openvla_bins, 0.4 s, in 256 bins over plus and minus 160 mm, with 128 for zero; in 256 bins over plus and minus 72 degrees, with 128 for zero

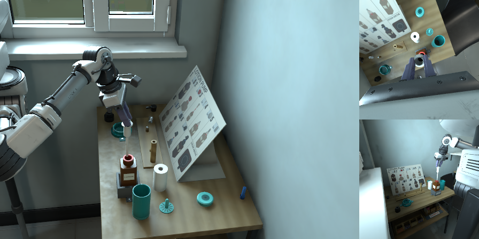R -164 0 1195, 29 77 57, 0 60 -80, 22. Base. Camera 1034, 8 -80 -59

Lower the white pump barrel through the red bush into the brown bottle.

124 166 156 128 128 128 41 128 128 128
